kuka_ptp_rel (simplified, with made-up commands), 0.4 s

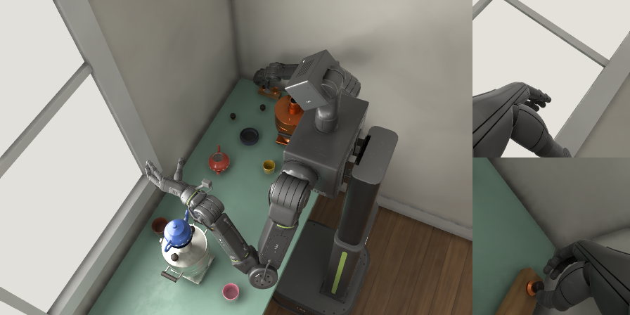R joints 25 48 -41 54 31 -28 18, 529 -521 61, -3 -29 -96, 99 -11 0, 24, tips 13 20 105, 20 57 105, 5 57 105, -9 34 55, -18 33 50. L joints 0 30 28 144 46 -46 81, 453 277 584, 68 -73 1, -70 -65 -30, 81, tips 13 10 103, 18 -89 104, 3 -90 105, -11 -90 102, -24 -88 86. Torso joints 868. Base. Camera -167 788 1748, 31 -44 -84, -89 -45 -9

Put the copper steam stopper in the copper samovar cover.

R: PTP_REL {A1 1.00, A2 -1.43, A3 -0.68, A4 -3.70, A5 1.40, A6 2.08, A7 -2.07}
R: GRIP(10.6)
R: SET_thumb({thumb_x 0.1, thumb_y 3.6, thumb_z 0.1})
R: SET_index({index_x 0.0, index_y -5.7, index_z 0.1})
R: SET_middle({middle_x 0.0, middle_y -5.3, middle_z 0.0})
